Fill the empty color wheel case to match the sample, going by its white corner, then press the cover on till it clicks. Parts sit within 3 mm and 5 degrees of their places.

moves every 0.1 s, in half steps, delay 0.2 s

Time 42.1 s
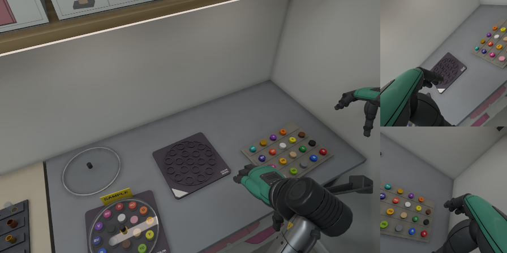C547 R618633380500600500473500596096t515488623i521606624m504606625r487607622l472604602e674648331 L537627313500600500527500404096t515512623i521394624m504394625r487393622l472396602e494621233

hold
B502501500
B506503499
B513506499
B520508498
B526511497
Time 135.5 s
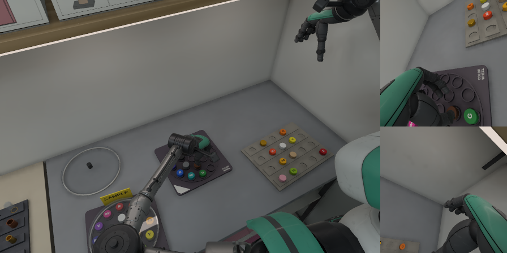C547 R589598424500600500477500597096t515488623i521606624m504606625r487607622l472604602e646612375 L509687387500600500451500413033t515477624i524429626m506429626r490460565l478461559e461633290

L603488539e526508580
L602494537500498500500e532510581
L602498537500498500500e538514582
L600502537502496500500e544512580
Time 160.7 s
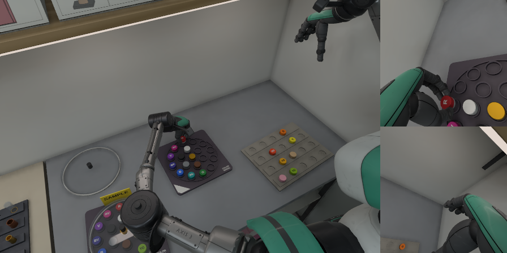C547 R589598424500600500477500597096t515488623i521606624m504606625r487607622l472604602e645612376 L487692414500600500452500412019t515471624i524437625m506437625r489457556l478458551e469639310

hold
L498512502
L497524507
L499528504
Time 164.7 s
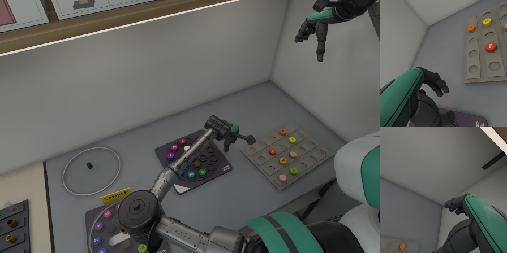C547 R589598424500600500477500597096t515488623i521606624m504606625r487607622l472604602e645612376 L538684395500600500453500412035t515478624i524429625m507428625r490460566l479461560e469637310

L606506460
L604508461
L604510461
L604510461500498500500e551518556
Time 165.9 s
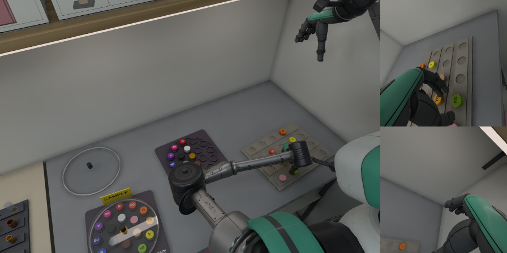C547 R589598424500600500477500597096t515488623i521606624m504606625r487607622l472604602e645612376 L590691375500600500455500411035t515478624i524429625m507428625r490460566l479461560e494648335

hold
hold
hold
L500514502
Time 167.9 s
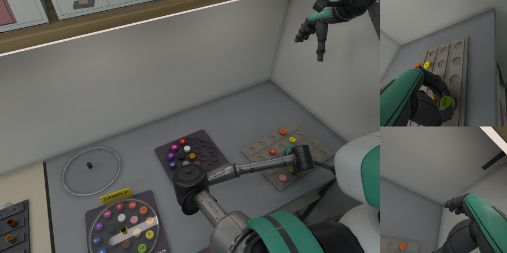C547 R589598424500600500477500597096t515488623i521606624m504606625r487607622l472604602e645612376 L590692375500600500455500411019t515471624i523437625m506437625r490460562l479460556e494648335

L402468509l500500498
L390478512500502500500t501487497i499506499m500507498r500499497l500499498
L388486512i499507498l500499498e426472424
L388492512t500487496m500507497r500499498l500499498e433472420
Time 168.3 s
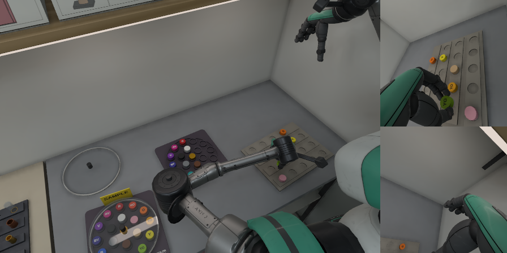C547 R589598424500600500477500597096t515488623i521606624m504606625r487607622l472604602e645613376 L572685377500600500455500411019t515470624i523437625m506436625r490460559l479460554e480643324

L390496510t500486496r500499498l500499498e444474420
L388500510498502500500m500508497
L388504512t501485495i499507498r500499499
L388510512t501484495r500498499
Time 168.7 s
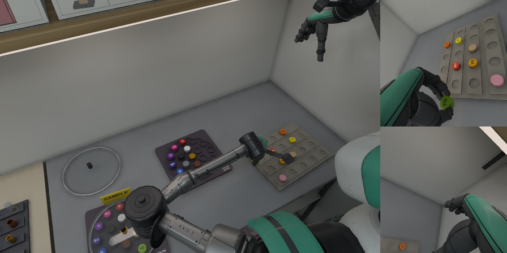C547 R589598424500600500477500597096t515488623i521606624m504606625r487607622l472604602e646612375 L549684380500600500454500411019t515471624i523437625m506437625r490459557l478458551e468637308

L393514509500502502500
L402516509
L414518509
L430520507
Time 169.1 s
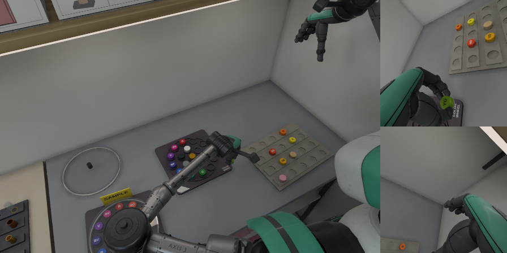C547 R589598424500600500477500597096t515488623i521606624m504606625r487607622l472604602e646612375 L528686382500600500453500412019t515470624i524437625m506437625r490457556l478458551e463635295

L446520506500502500500
L466518503
L480512502
L492506500
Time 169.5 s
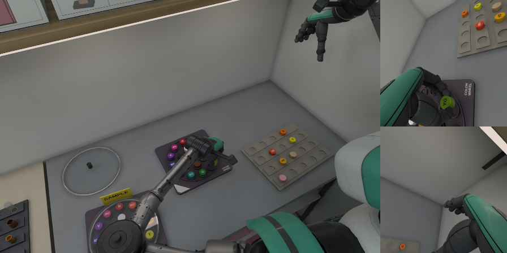C547 R589598424500600500477500597096t515488623i521606624m504606625r487607622l472604602e646612375 L516690384500600500452500412019t515470624i524437625m506437625r490457556l478458551e461634290

hold
hold
hold
L502514500
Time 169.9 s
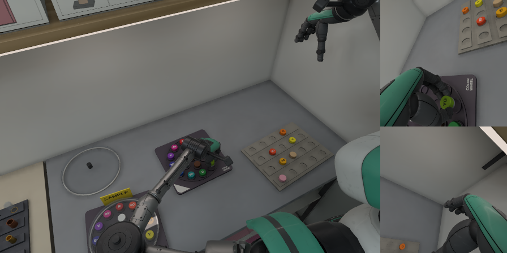C547 R589598424500600500477500597096t515488623i521606624m504606625r487607622l472604602e646612375 L515691384500600500452500412019t515470624i524437625m506437625r490457556l478458551e461635289

L502526502
L502530502
L500520502
L500514500
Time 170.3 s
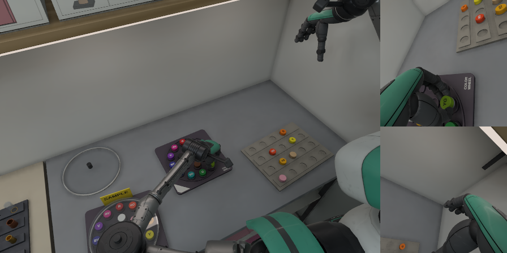C547 R589598424500600500477500597096t515488623i521606624m504606625r487607622l472604602e646612375 L515695384500600500452500412019t515470624i524437625m506437625r490457556l478458551e462636290

L500510498
hold
L500506500t501488497i499505499m500506498
L500502502t500496499i500502499m500502499
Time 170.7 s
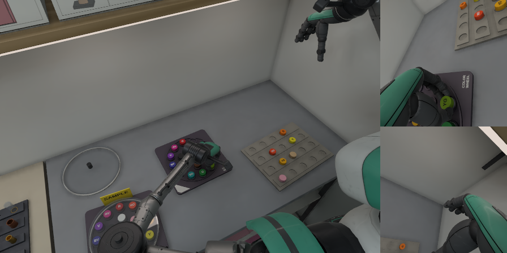C547 R589598423500600500477500597096t515488623i521606624m504606625r487607622l472604602e646612375 L515698384500600500452500412019t515471624i524437625m506437625r490457556l478458551e462637290

Lt500501500i500499500m500499500
Lt500501500
Lt500501500i500498500m500498500
Lt500502500i500497500m500497500
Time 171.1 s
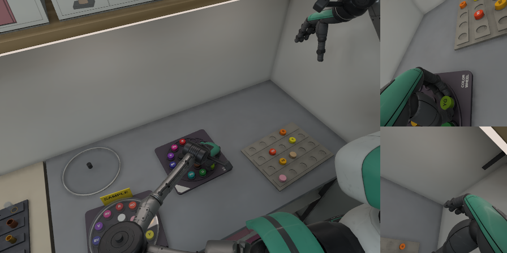C547 R589598424500600500477500597096t515488623i521606624m504606625r487607622l472604602e646612375 L515698384500600501452500412022t515473624i524436625m506436625r490457556l478458551e462637290

Lt500504500i500496500m500495501
Lm500494501
Lt500502500
Lm500495501
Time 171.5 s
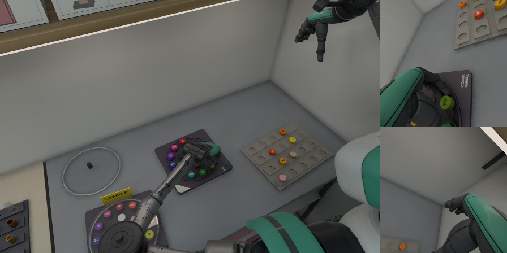C547 R589598424500600500477500597096t515488623i521606624m504606625r487607622l472604602e646612376 L515698384500600500452500412028t515476624i524432625m506434624r490457556l478458551e462637290

L500500500r500501502l500501501
Li500499500m500499500r500503503l501503503
Lm500501500r500502506l501502505
Li500499500r500501504
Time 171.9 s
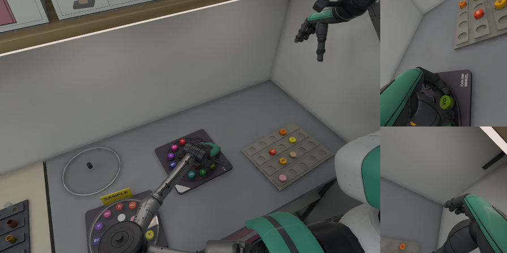C547 R589598424500600500477500597096t515488623i521606624m504606625r487607622l472604602e646612376 L515698384500600500452500412031t515477624i524432625m506429625r490458557l478460552e462637290

L500498500l500500502
L500496500r500500502l500500502
L500490498
L502474498r500500502
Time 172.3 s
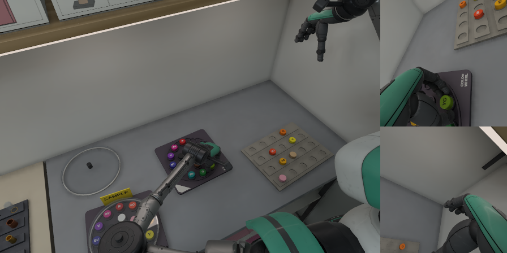C547 R589598424500600500477500597096t515488623i521606624m504606625r487607622l472604602e646612375 L515698384500600500452500412031t515477624i524431625m506430625r490459562l478461556e462637290

L506460501r500500502l500500502e498484502
L529450504e501486516
L557452508t500501500i500498500m500498500r500500502e505492534
L588462511l501500501
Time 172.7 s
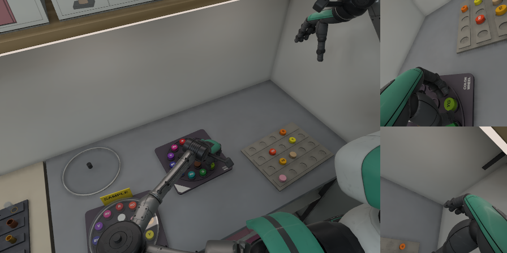C547 R589598424500600500477500597096t515488623i521606624m504606625r487607622l472604602e646612375 L517691384500600501452500412031t515477624i524431625m506430625r490460564l478461558e462634291

L605472514500498500500
L616480513
L616488513
L618494513500498500500
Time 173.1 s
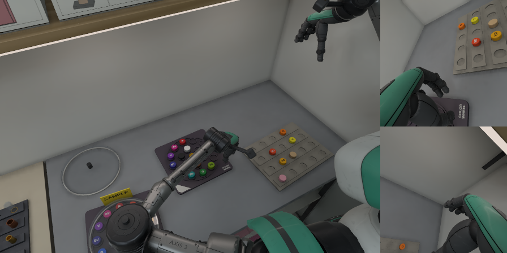C547 R589598424500600500477500597096t515488623i521606624m504606625r487607622l472604602e645612376 L537685387500600500453500412034t514477624i524429625m506428625r491460565l479461559e466636303

L616500515e554514586
L616504515e562512585
L616506515e569512581
L616510513500498498500e576516575
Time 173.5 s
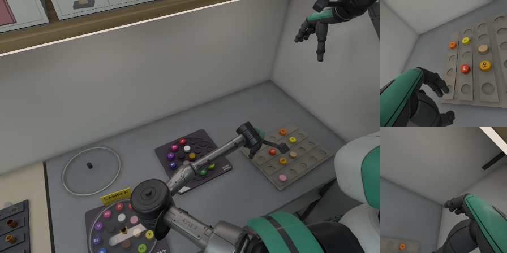C547 R589598424500600500477500597096t515488623i521606624m504606625r487607622l472604602e645612375 L560684389499600500454500411034t514477624i524429625m506428625r491460565l479461559e476639321

L614514514
L605518512502498500500
L594520510
L574520508
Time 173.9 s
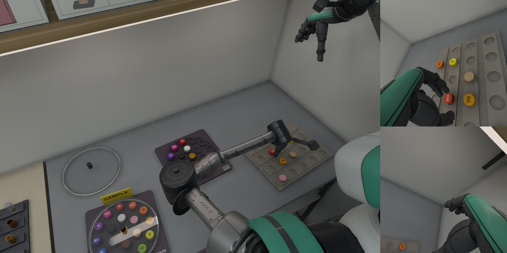C547 R589598424500600500477500597096t515488623i521606624m504606625r487607622l472604602e645612376 L583687392500600499455499411034t514477624i524429625m506428625r491460565l479461559e493643335

L557520506
L537520502
L523514501500498500500
L509508502
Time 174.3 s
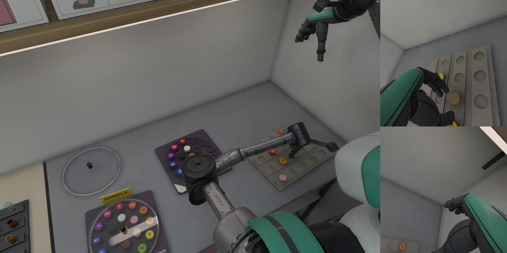C547 R589598424500600500477500597096t515488623i521606624m504606625r487607622l472604602e645612376 L595691393500600500455500411034t514477624i524429625m506428625r491460565l479461559e503646340

hold
hold
hold
L500512500e498498500
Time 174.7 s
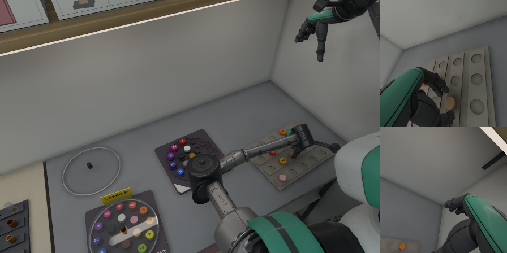C547 R589598424500600500477500597096t515488623i521606624m504606625r487607622l472604602e645612376 L596692394499600500456500410034t514477624i524429625m506428625r491460565l479461559e505646341

L502524502
L501524504
L500516502t501497500i500502500m500503500
L500508500t501495500i500507500m500505500
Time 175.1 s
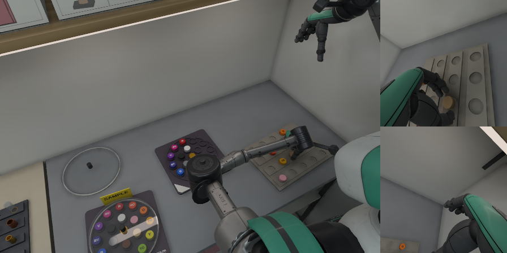C547 R589598424500600500477500597096t515488623i521606624m504606625r487607622l472604602e645613376 L597696394499600500456500410034t514477624i524429625m506428625r491460565l479461559e505647341

L502506498i500509500m500505500
Lt500496500i500504500m500505500
Lt500496500i500504500m500505500
Lt500496500i500499500m500504500
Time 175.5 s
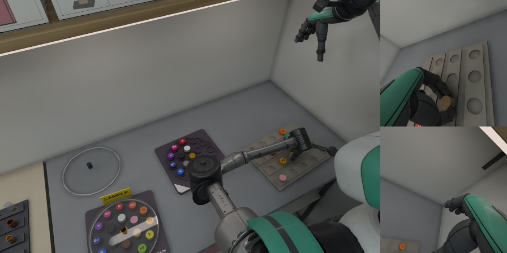C547 R589598424500600500477500597096t515488623i521606624m504606625r487607622l472604602e645612376 L597697394500600500456500410023t515473624i524436625m506434625r491460565l479461559e505648341

Lt500498499i500501500m500501499
Lt501491498i499504499m500504498r499500498l500500498
L500496500t501486496i499507498m500507497r500500497
L498480500t501489497i499505499m500506498l501500497
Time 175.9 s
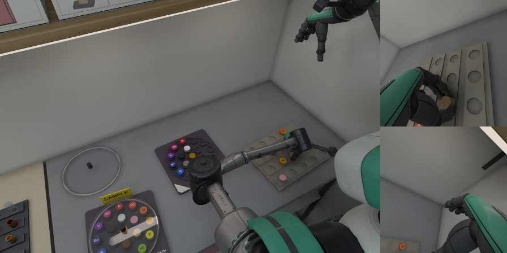C547 R589598424500600500477500597096t515488623i521606624m504606625r487607622l472604602e645613376 L597697394500600500456500410021t515471624i524436625m506435625r490460565l479461559e505648341

L494464499t500489497i499506499m500507498r500500497
L473454500t500489497r500500497l501499497
L447452499500498500500t500488497i499507498
L420458501500496498500m499507497r500500497l500500498
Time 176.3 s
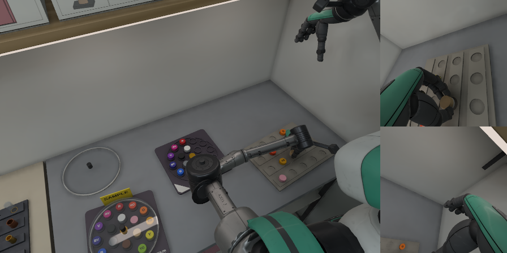C547 R589598424500600500477500597096t515488623i521606624m504606625r487607622l472604602e645613376 L595692394500600500456500410019t515470624i524437626m507436625r490460561l480461556e503646341

L402470499500494500500t501487496m499508497l500500498e424478459
L389478500500494500500t501484496i499507498r500499497l500500498e421478450
L389484500500494500500t501483495i499508498m500508497e424482443
L389492500498494500500l500499499e429488440
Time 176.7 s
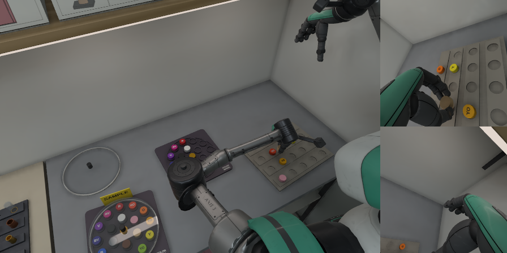C547 R589598424500600500477500597096t515488623i521606624m504606625r487607622l472604602e645612376 L576685394500600501459501409019t515470624i524437625m506436625r491460558l479460553e489641333

L387496500498494500500r499499499l500499499e437488438
L387498500500492500500e440488433
L387500500500492500500
L387504498500492502500t501484495r500499499l500499499
